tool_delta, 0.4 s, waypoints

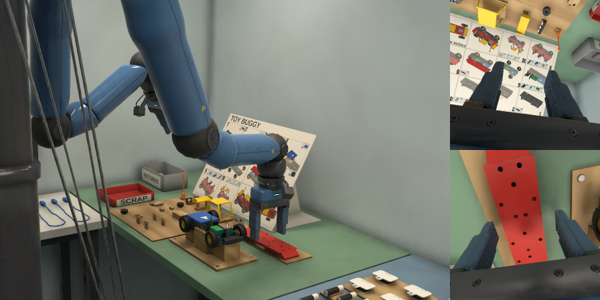R 126 553 1457, -1 100 -1, -82 -1 -57, 78. L -134 337 1696, 37 87 34, -68 0 73, 56. Base. Camera 595, 1 23 97, 100 -2 0

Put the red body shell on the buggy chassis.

R500496525501500500500 L500500500 B500500500
